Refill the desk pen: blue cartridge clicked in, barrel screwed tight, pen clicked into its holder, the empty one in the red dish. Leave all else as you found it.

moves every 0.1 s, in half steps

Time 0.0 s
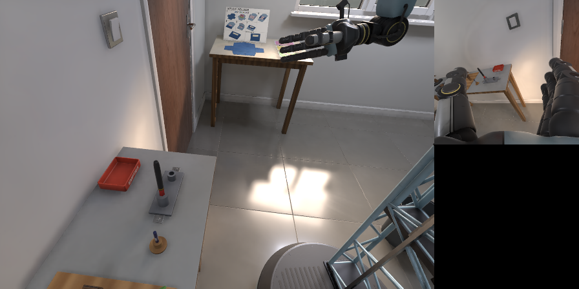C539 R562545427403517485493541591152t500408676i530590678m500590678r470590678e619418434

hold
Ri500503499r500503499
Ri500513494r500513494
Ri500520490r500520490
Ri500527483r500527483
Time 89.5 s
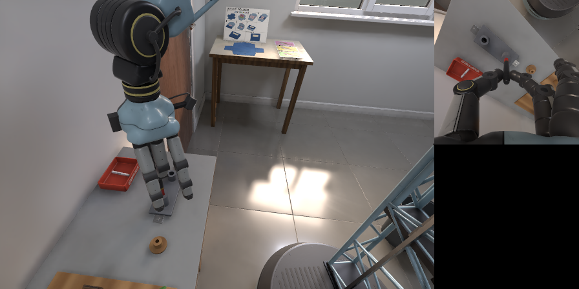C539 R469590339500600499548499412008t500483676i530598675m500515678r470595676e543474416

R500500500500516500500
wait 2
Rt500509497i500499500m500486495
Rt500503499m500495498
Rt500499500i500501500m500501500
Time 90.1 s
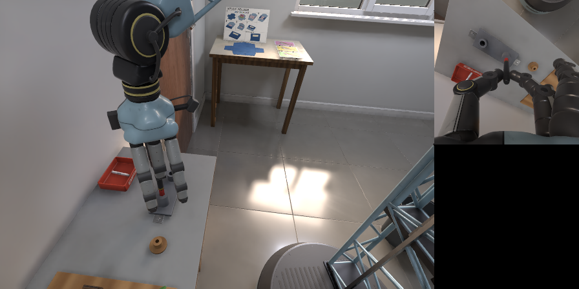C539 R469590339500600499541499409009t500483676i530597676m500515678r470595676e543475416

R500500500500496500500i500501500
R500500500500476500500t500499500
R500500500502452500500t500499500m500500499
R500500500502430500500t500497500m500502500
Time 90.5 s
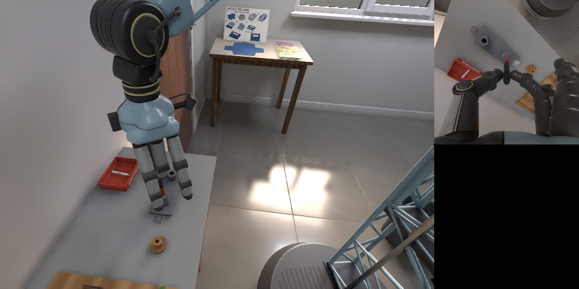C539 R469590339501600500555500417013t500481676i530598675m500517678r470595676e543473415

R500500498500418500500t500494500i500507496m500506500r500509496e491484495
R500500500500412500500i500515491m500506500r500517491
R502500500500412500500t500497500i500516490m500504500r500518489
R500500500500412500500i500515490r500515490e491478495
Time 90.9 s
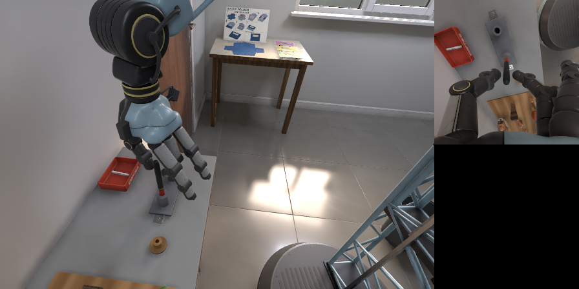C539 R469590339500600500593500463023t500476676i530611668m500522678r470609669e540469414

R500500500500412500500i500512490r500513490
R500500500500410500500i500509492r500510492e493488495
R500498500500410500500i500506495r500507494
R500500498500412500500
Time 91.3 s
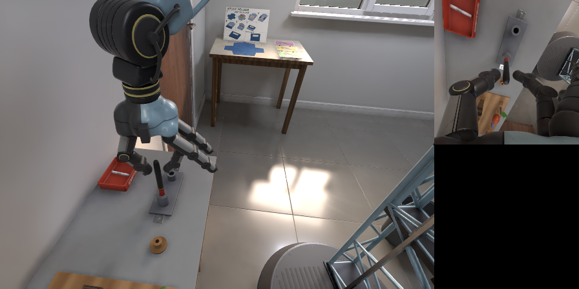C539 R469590339500600500597500525023t500476676i530623658m500523678r470623659e539465413

R500500500500412500500i500501499e491484493
R500500500500412500500
R500498500500412500500i500501499e495488497
R500498500500412500500i500504496
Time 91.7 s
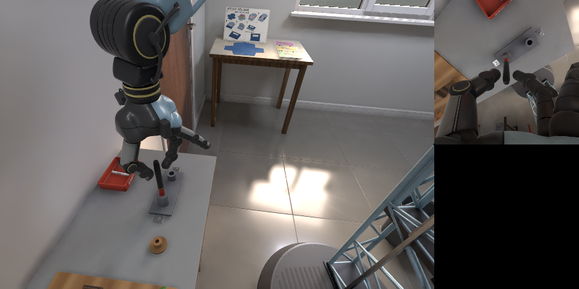C539 R469590339500600501564500577023t500476676i530621660m500523678r470624657e537462412

R500500500500412500500
R500500500500410500500e495490497
R500500500500410498500
R500500500500412500500i500503498
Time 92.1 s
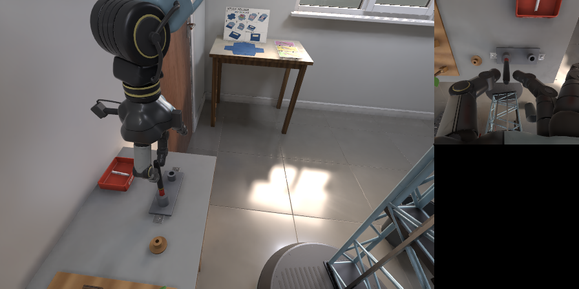C539 R469590339500600500506500600023t500476676i530622659m500523678r470624657e536459411

R500500500500416500500e493488493
R500498500500416500500
R500498500500416500500e495492495
R500498500500414500500
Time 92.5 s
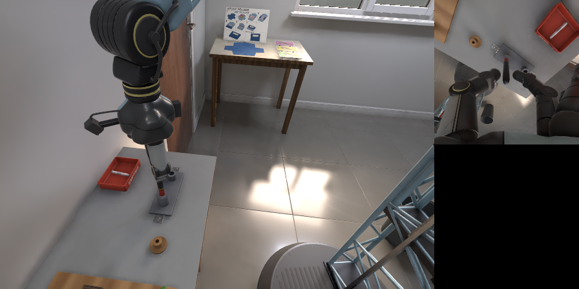C539 R469590339500600500448500585023t500476676i530624657m500523678r470624657e535456410

R502500500500416500500e498494498
R500498500500416500500
R500500500500416500500e498494498
R500502500502414500500
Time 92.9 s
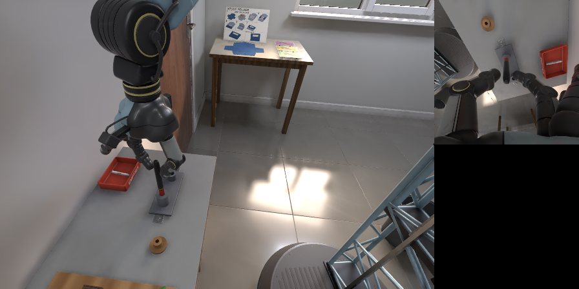C539 R469590339500600500409500541023t500476676i530625657m500523678r470624657e534455409

R500500500502414500500
R500498500500416500500e495492495
R500500498500418500500
R500500500500424500500e500500500
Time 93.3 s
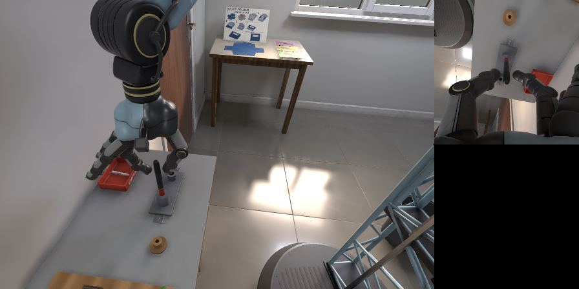C539 R469590339500600500402500482023t500476676i530625657m500523678r470624657e533453408

R500500498500434500500
R500500500500460500500
R500498500500484500500
hold
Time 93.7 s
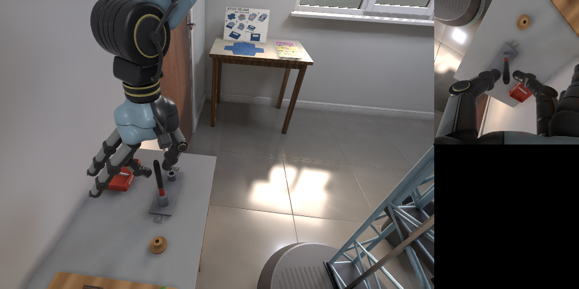C539 R469590339500600500412499452023t500476676i530625657m500523678r470624657e533452408

hold
hold
Rt500503500m500497500
Rt500505500m500495500
Rt500505500
